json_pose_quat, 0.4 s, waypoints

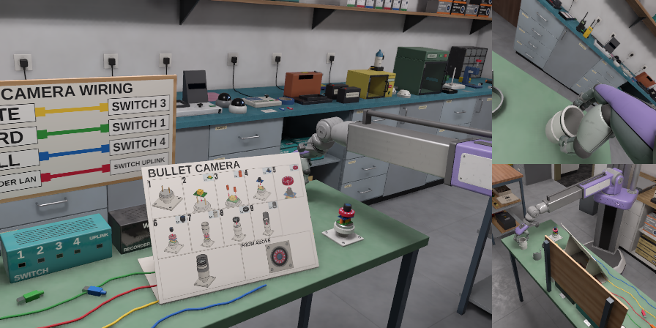R 839 -360 64, 0 0 -100, 87 -50 0, 49, tips 15 14 122, 24 78 123, 6 78 123, -8 29 66, -17 31 57. Base. Camera 300 890 604, 47 -81 -35, -85 -53 8
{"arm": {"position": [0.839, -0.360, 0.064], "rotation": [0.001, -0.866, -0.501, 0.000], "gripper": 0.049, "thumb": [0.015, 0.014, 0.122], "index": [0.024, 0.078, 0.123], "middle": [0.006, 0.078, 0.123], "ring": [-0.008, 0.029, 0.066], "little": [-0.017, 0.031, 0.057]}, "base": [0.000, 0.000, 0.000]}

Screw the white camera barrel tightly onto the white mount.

{"arm": {"position": [0.799, -0.352, 0.107], "rotation": [-0.007, -0.806, -0.592, -0.007], "gripper": 0.034, "thumb": [0.017, 0.033, 0.118], "index": [0.023, 0.067, 0.122], "middle": [0.006, 0.068, 0.121], "ring": [-0.008, 0.029, 0.063], "little": [-0.016, 0.031, 0.057]}}
